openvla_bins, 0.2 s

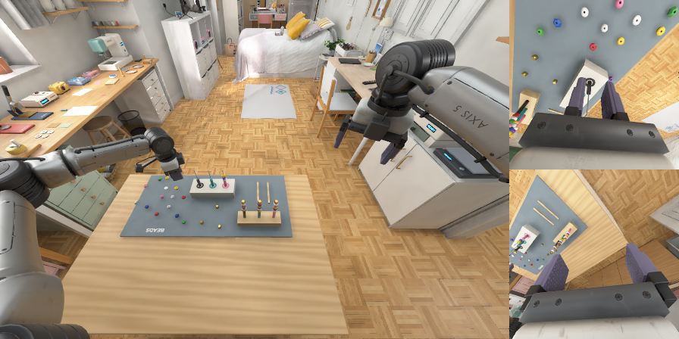R 256 -52 407, 0 66 75, 85 40 -35, 94. L -318 19 697, 0 66 75, -37 -69 62, 28. Base. Camera 701, 0 -66 -75

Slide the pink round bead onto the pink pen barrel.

128 128 128 128 128 128 255 96 145 141 128 132 133 77 128 128 128
